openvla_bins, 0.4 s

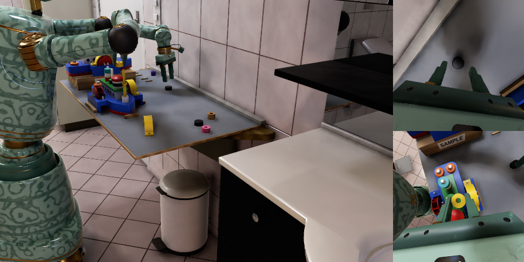R -328 -292 1568, -22 62 75, 90 -17 41, 30. L -139 -260 1818, 10 93 35, -46 35 -82, 53. Base. Camera 1331, 2 -91 -40

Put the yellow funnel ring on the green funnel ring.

109 127 124 128 114 123 66 128 128 128 128 128 128 123 128 128 128
